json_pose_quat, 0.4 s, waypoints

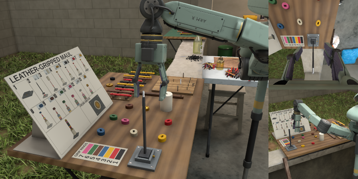R 692 303 199, 6 18 -98, -94 33 0, 68. Base. Camera 735 983 492, 0 -92 -38, -100 1 -4
{"arm": {"position": [0.692, 0.303, 0.199], "rotation": [0.078, -0.577, 0.811, 0.055], "gripper": 0.068}, "base": [0.000, 0.000, 0.000]}

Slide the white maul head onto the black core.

{"arm": {"position": [0.691, 0.300, 0.199], "rotation": [0.076, -0.577, 0.811, 0.054]}}
